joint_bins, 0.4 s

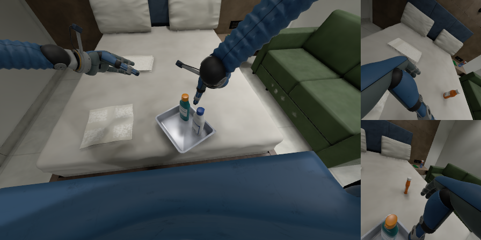R joints 130 17 35 130 58 69 -18, 616 -203 260, 25 7 -97, 72 -68 14, 144, tips 27 -10 198, 37 160 200, 7 160 200, -22 160 193. L joints 113 51 47 105 66 12 -57, 766 172 320, 11 -85 -52, -90 -30 31, 154, tips 26 17 196, 37 -167 199, 7 -168 200, -22 -169 194. Torso joints 130. Camera 93 -7 734, 58 -7 -81, -12 -99 0

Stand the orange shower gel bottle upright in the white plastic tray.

132 135 107 118 82 96 89 239 128 128 128 128 128 128 128 128 128 128 128 128 128 128 128 128 128 128 128 255 128 128 128 128 128 128 128 128 128 128 128 128 128
